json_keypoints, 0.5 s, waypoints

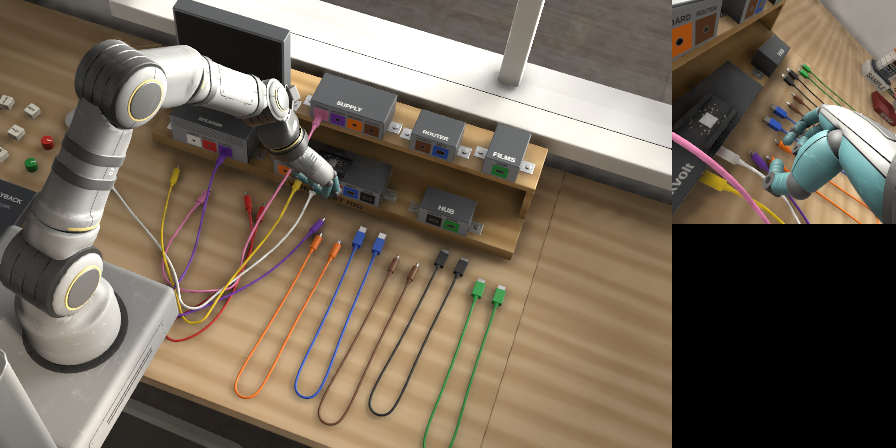R 465 -196 881, 12 15 -98, -13 -98 -17, 12, tips 14 22 91, 14 57 91, 6 36 63. Base. Camera -400 -547 2160, 53 19 -83, 39 -92 4
{"arm": {"points": [451.1, -214.7, 999.0, 467.3, -180.9, 883.9, 463.2, -211.8, 878.6], "thumb": [13.9, 22.3, 90.6], "index": [14.3, 56.8, 91.3], "middle": [5.6, 36.3, 62.6]}, "base": [0.0, 0.0, 0.000]}

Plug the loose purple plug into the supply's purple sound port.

{"arm": {"points": [429.2, -221.0, 942.7, 446.5, -194.9, 825.7, 441.0, -226.4, 822.3], "thumb": [13.6, 22.0, 90.1], "index": [13.8, 57.1, 91.1], "middle": [5.6, 36.3, 61.8]}, "base": [0.0, 0.1, 0.000]}
